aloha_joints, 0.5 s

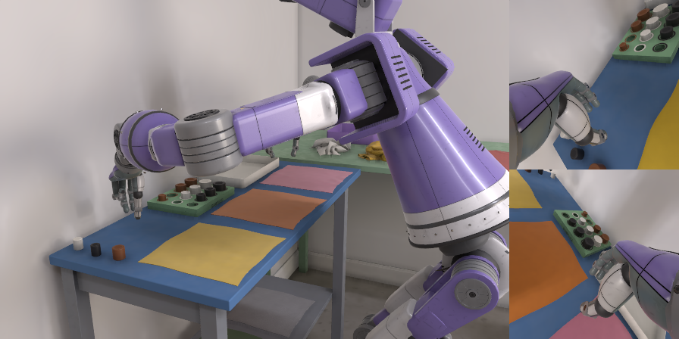R joints 65 76 -45 130 66 -57 20, 433 -222 123, 0 0 -100, 84 54 0, 50, tips 15 14 124, 23 79 125, 6 79 125, -10 40 66. L joints 94 65 -75 94 80 -47 -1, 567 297 87, 0 0 -100, -88 47 0, 41, tips 15 -19 124, 24 -75 126, 6 -75 126, -10 -40 66. Torso joints 412. Base. Camera -226 1071 484, 49 -83 -27, -86 -50 -2
[1.640, 1.142, -1.312, 1.634, 1.397, -0.817, -0.009, 0.43, 0.015, -0.019, 0.124, 0.024, -0.075, 0.126, 0.006, -0.075, 0.126, -0.010, -0.040, 0.066, 1.141, 1.329, -0.781, 2.276, 1.148, -0.993, 0.343, 0.52, 0.015, 0.014, 0.124, 0.023, 0.079, 0.125, 0.006, 0.079, 0.125, -0.010, 0.040, 0.066, 0.412, 0.000, 0.000, 0.000]

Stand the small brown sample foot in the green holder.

[1.614, 1.267, -1.320, 1.577, 1.587, -0.768, -0.248, 0.43, 0.015, -0.018, 0.124, 0.024, -0.075, 0.126, 0.006, -0.074, 0.125, -0.010, -0.040, 0.066, 1.142, 1.328, -0.782, 2.275, 1.148, -0.995, 0.343, 0.52, 0.015, 0.014, 0.124, 0.023, 0.079, 0.125, 0.006, 0.079, 0.125, -0.010, 0.040, 0.066, 0.412, 0.000, 0.000, 0.000]
